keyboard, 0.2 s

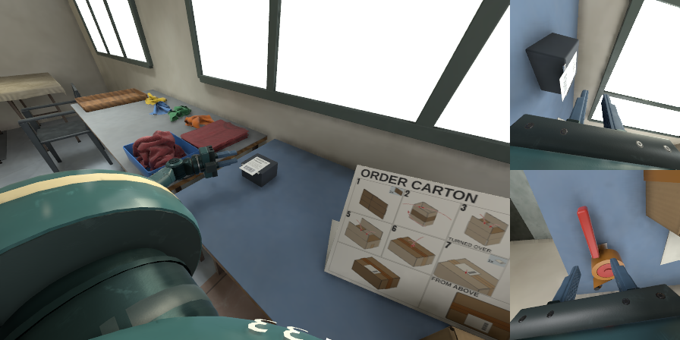R 742 396 -90, 20 93 31, -84 0 54, 55. L -82 385 592, 92 1 39, 1 -100 1, 25. Base. Head 43 37. Camera 528, 0 60 80, 100 0 0

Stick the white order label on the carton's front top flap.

L> f24 s1
